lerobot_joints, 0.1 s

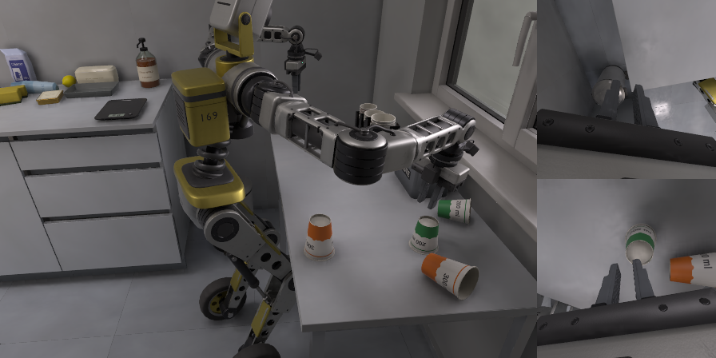R joints 76 86 -80 101 -84 86 -1, 363 -436 875, -3 14 -99, 25 -96 -14, 19. L joints 113 71 -113 106 -84 87 -12, 410 360 921, 0 0 -100, -71 -71 0, 20. Torso joints 354. Base. Camera -296 -1024 1431, 33 79 -51, 92 -40 -4
{"right_j1.pos": 76.0, "right_j2.pos": 86.5, "right_j3.pos": -80.1, "right_j4.pos": 101.2, "right_j5.pos": -83.6, "right_j6.pos": 86.1, "right_j7.pos": -0.5, "right_grip.pos": 18, "left_j1.pos": 113.1, "left_j2.pos": 71.3, "left_j3.pos": -113.5, "left_j4.pos": 105.7, "left_j5.pos": -83.6, "left_j6.pos": 86.7, "left_j7.pos": -12.3, "left_grip.pos": 18, "t1.pos": 353.7, "forward.pos": 0.0, "left.pos": 0.0, "turn_left.pos": 0.0}

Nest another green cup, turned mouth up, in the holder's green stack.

{"right_j1.pos": 74.2, "right_j2.pos": 86.2, "right_j3.pos": -81.1, "right_j4.pos": 101.3, "right_j5.pos": -84.3, "right_j6.pos": 83.5, "right_j7.pos": -0.5, "right_grip.pos": 18, "left_j1.pos": 113.1, "left_j2.pos": 71.3, "left_j3.pos": -113.5, "left_j4.pos": 105.7, "left_j5.pos": -83.6, "left_j6.pos": 86.7, "left_j7.pos": -12.3, "left_grip.pos": 18, "t1.pos": 353.7, "forward.pos": -0.1, "left.pos": 0.0, "turn_left.pos": 0.0}
